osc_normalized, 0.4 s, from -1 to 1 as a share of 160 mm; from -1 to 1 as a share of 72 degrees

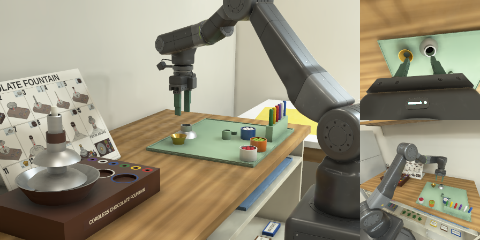R 653 -308 949, 0 1 -100, 0 -100 -1, 56. Base. Camera -85 1093 1296, 46 -86 -23, -88 -47 0

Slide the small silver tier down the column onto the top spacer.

[0.013, -0.206, -0.162, 0.000, 0.000, 0.000, -0.01, 0.000, 0.000, 0.000]
